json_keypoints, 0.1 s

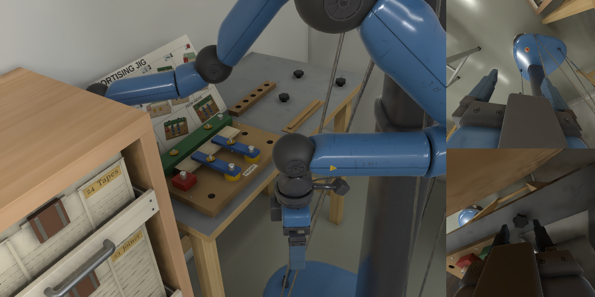R 623 -168 858, -1 0 -100, 65 -76 0, 52. L 140 216 925, 0 0 -100, 0 -100 0, 94. Base. Camera 180 807 1596, 11 -81 -58, -99 -6 -11
{"right": {"points": [623.2, -168.2, 978.1, 599.3, -140.6, 858.3, 646.0, -195.8, 858.0]}, "left": {"points": [139.8, 216.1, 1044.6, 139.7, 159.1, 924.6, 139.7, 273.1, 924.7]}, "base": [0.0, 0.0, 0.000]}

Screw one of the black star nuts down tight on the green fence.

{"right": {"points": [621.2, -168.8, 971.8, 598.3, -141.0, 851.8, 644.8, -196.4, 851.9]}, "left": {"points": [139.3, 216.2, 1044.6, 139.3, 159.3, 924.6, 139.3, 273.3, 924.7]}, "base": [0.0, 0.1, 0.000]}
